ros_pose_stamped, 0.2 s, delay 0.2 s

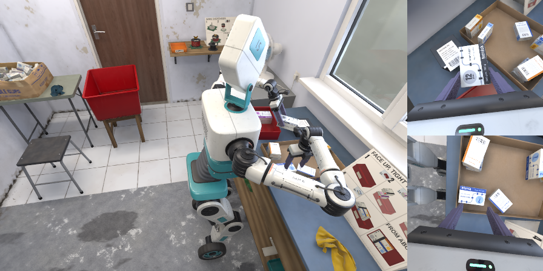R 393 -108 117, 6 13 -99, 100 -3 6, 72. L 498 246 122, 43 -33 -84, -60 -80 0, 78. Base. Camera -185 -707 955, 12 72 -68, 99 -15 1
right_pose: {position: {x: 0.3926, y: -0.1077, z: 0.1173}, orientation: {x: -0.713, y: -0.697, z: -0.066, w: 0.024}}
right_gripper: {position: 0.0720}
left_pose: {position: {x: 0.4976, y: 0.2459, z: 0.1218}, orientation: {x: 0.910, y: -0.302, z: 0.269, w: 0.090}}
left_gripper: {position: 0.0781}
base: {forward: 0.0000, left: 0.0000, turn_left: 0.000}

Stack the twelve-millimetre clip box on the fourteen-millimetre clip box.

right_pose: {position: {x: 0.3828, y: -0.0166, z: 0.1104}, orientation: {x: -0.753, y: -0.646, z: -0.107, w: 0.068}}
right_gripper: {position: 0.0690}
left_pose: {position: {x: 0.4457, y: 0.3372, z: 0.1221}, orientation: {x: 0.943, y: -0.174, z: 0.278, w: 0.052}}
left_gripper: {position: 0.0693}
